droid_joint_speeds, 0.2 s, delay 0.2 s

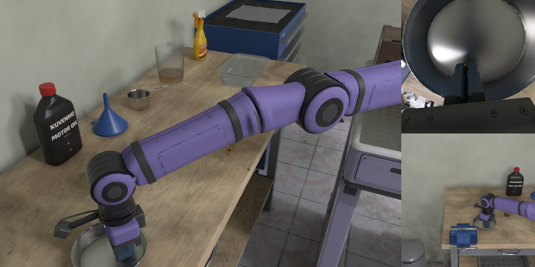R joints 43 82 -1 23 1 74 -7, 873 -673 33, 1 0 -100, -60 -80 -1, 5. Camera 1234 -332 622, -76 -35 -55, -42 91 -1

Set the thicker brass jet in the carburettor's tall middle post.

[0.01, -0.13, 0.00, 0.06, 0.00, 0.07, -0.01, 0.93]
